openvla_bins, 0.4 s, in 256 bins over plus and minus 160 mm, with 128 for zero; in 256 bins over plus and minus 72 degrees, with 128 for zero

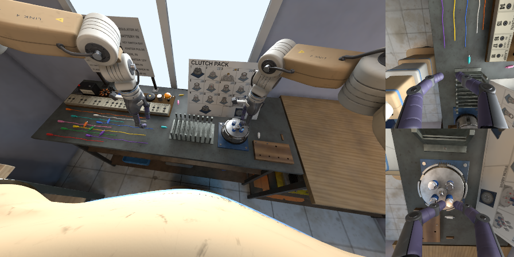R 242 -38 617, 0 53 85, 14 -84 53, 14, tips 0 -16 145, 0 15 146. L -196 -33 537, 0 54 84, 14 -84 53, 23, tips 0 20 146, 0 -20 147. Base. Head 8 57. Camera 1428, 0 -54 -84

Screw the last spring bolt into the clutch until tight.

128 126 126 128 93 73 30 128 128 128 128 128 128 128 128 128 128 128 128 48 128 128 128 128 128 128 128 128 128 128 128
